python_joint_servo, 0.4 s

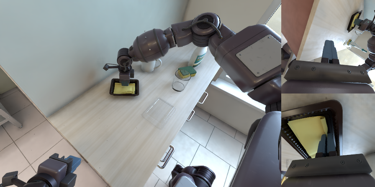R joints 117 44 -113 75 -67 60 1, 761 -125 882, 0 -1 -100, 72 -69 1, 2. L joints 61 105 -54 133 110 -27 65, 542 271 984, 35 -61 -71, 36 -61 71, 0. Torso joints 158. Camera 353 229 1441, 41 -50 -76, -71 -70 8
right.servo_j([2.039, 0.760, -1.981, 1.307, -1.173, 1.048, 0.016])
right.gripper.move(0.002)
left.servo_j([1.070, 1.828, -0.942, 2.314, 1.918, -0.464, 1.135])
left.gripper.move(0.000)
torso.move(0.158)

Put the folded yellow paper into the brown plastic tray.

right.servo_j([2.037, 0.760, -1.980, 1.302, -1.172, 1.050, 0.011])
right.gripper.move(0.005)
left.servo_j([1.070, 1.829, -0.942, 2.314, 1.919, -0.465, 1.135])
